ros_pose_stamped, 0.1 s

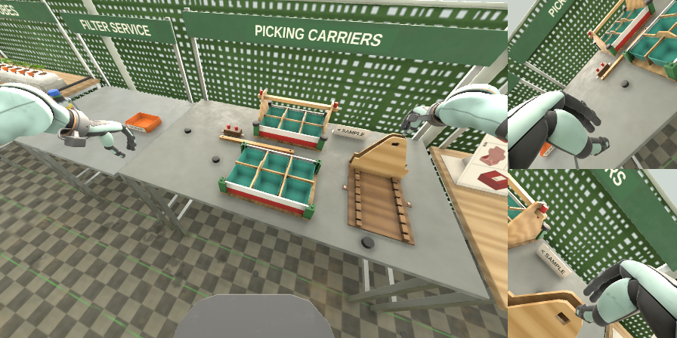R 620 -508 224, 18 -7 -98, 92 -33 19, 15, tips 13 25 105, 17 53 105, 3 53 106. L 502 360 241, 0 0 -100, -94 34 0, 18, tips 13 -24 105, 18 -55 105, 3 -54 105. Base. Head 0 42. Camera 135 -1 578, 66 0 -75, 0 -100 0
right_pose: {position: {x: 0.6201, y: -0.5084, z: 0.2241}, orientation: {x: 0.815, y: 0.572, z: 0.054, w: 0.080}}
right_gripper: {position: 0.0155}
right_thumb: {thumb_x: 0.0131, thumb_y: 0.0252, thumb_z: 0.1047}
right_index: {index_x: 0.0174, index_y: 0.0531, index_z: 0.1051}
right_middle: {middle_x: 0.0029, middle_y: 0.0534, middle_z: 0.1058}
left_pose: {position: {x: 0.5024, y: 0.3602, z: 0.2407}, orientation: {x: 0.574, y: -0.819, z: 0.001, w: 0.002}}
left_gripper: {position: 0.0180}
left_thumb: {thumb_x: 0.0128, thumb_y: -0.0238, thumb_z: 0.1046}
left_index: {index_x: 0.0178, index_y: -0.0545, index_z: 0.1050}
left_middle: {middle_x: 0.0031, middle_y: -0.0543, middle_z: 0.1047}
base: {forward: 0.0000, left: 0.0000, turn_left: 0.000}
head: {pan: -0.001, tilt: 0.734}

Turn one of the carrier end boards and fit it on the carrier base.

right_pose: {position: {x: 0.6199, y: -0.5136, z: 0.2045}, orientation: {x: 0.816, y: 0.569, z: 0.055, w: 0.082}}
right_thumb: {thumb_x: 0.0131, thumb_y: 0.0246, thumb_z: 0.1046}
right_index: {index_x: 0.0174, index_y: 0.0532, index_z: 0.1051}
right_middle: {middle_x: 0.0030, middle_y: 0.0540, middle_z: 0.1058}
left_pose: {position: {x: 0.5025, y: 0.3605, z: 0.2405}, orientation: {x: 0.574, y: -0.819, z: 0.001, w: 0.002}}
left_gripper: {position: 0.0181}
left_thumb: {thumb_x: 0.0126, thumb_y: -0.0230, thumb_z: 0.1045}
left_index: {index_x: 0.0178, index_y: -0.0543, index_z: 0.1050}
left_middle: {middle_x: 0.0032, middle_y: -0.0544, middle_z: 0.1047}
base: {forward: 0.0001, left: 0.0000, turn_left: 0.000}
